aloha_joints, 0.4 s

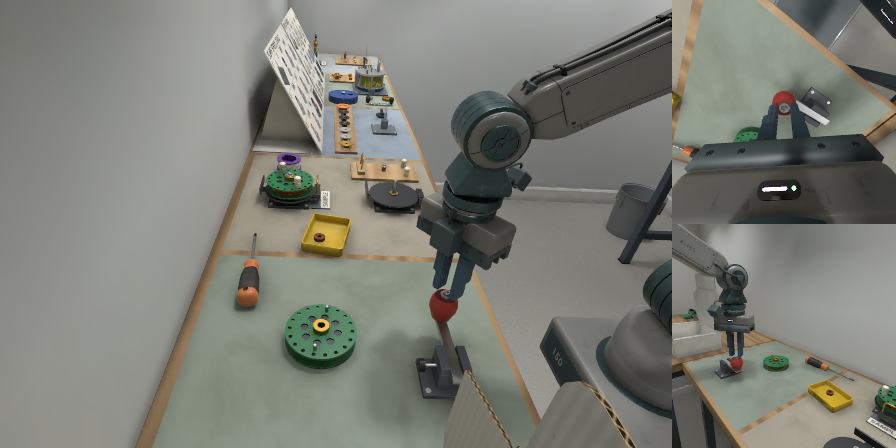R joints 2 2 2 118 0 61 -38, 433 -1 966, 0 0 -100, -61 79 0, 18. Torso joints 401. Camera 615 439 1348, -4 -83 -55, -100 1 6
[0.031, 0.034, 0.031, 2.052, -0.004, 1.059, -0.660, 0.16, 0.401]

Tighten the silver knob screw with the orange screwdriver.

[0.047, 0.134, 0.069, 1.870, -0.091, 1.193, -0.932, 0.16, 0.401]
